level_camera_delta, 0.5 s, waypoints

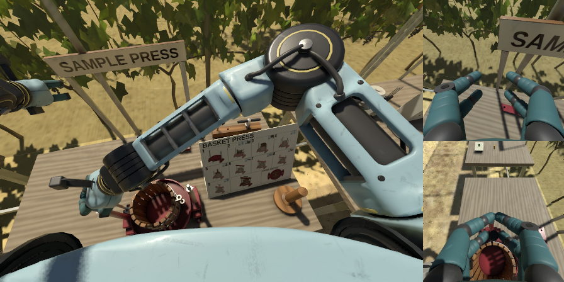R -294 416 82, -71 70 -12, -20 -4 98, 0, tips 19 -4 131, 19 9 131, -19 15 131, -19 -15 131. L -489 348 377, -30 64 71, 92 0 39, 40, tips 19 28 131, 19 -28 131, -19 -28 131, -19 28 131. Base. Camera 781, 0 85 52, 100 0 0

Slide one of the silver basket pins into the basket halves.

R494580497500498500500t500501499i500496498m500496499r500504499 L501500501500500500500i500500500m500500500r500500500 B500500500
